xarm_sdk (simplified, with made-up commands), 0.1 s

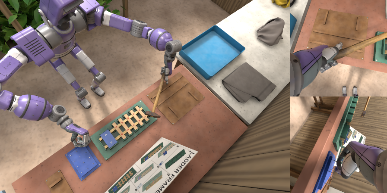R 617 -368 839, 68 -61 -41, 66 75 0, 0, tips 18 40 106, 19 51 108, 7 44 67, -10 41 60. L 630 235 875, -45 -54 -71, -68 -31 66, 0, tips 64 -96 79, 22 -38 64, 5 -43 53, -12 -40 52. Base. Camera 896 -287 1770, -23 36 -90, 75 66 8
right.set_servo_cartesian([617.0, -368.1, 838.9, -179.9, 66.0, 138.5])
right.set_gripper_position(0)
right.move_thumb(18.0, 40.1, 106.2)
right.move_index(19.4, 51.0, 107.6)
right.move_middle(6.6, 44.0, 67.3)
right.move_ring(-10.0, 41.1, 59.7)
left.set_servo_cartesian([629.9, 234.9, 875.1, 137.0, -13.3, -53.8])
left.set_gripper_position(0)
left.move_thumb(63.8, -96.4, 78.8)
left.move_index(21.8, -38.2, 63.9)
left.move_middle(5.4, -42.5, 53.4)
left.move_ring(-11.8, -40.1, 52.3)
base.move(0.0, 0.0, 0.0)

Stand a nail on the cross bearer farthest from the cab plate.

right.set_servo_cartesian([616.9, -368.1, 844.5, -179.9, 66.0, 138.5])
right.move_thumb(18.5, 42.1, 105.2)
right.move_index(19.7, 49.2, 106.7)
right.move_middle(6.5, 44.1, 66.8)
right.move_ring(-10.0, 41.0, 59.9)
left.set_servo_cartesian([630.2, 234.8, 876.1, 137.0, -14.4, -53.8])
left.move_thumb(64.1, -95.4, 79.9)
left.move_index(21.8, -38.2, 60.1)
left.move_middle(5.1, -44.7, 52.2)
left.move_ring(-12.0, -41.2, 51.3)
base.move(0.1, -0.2, 0.0)
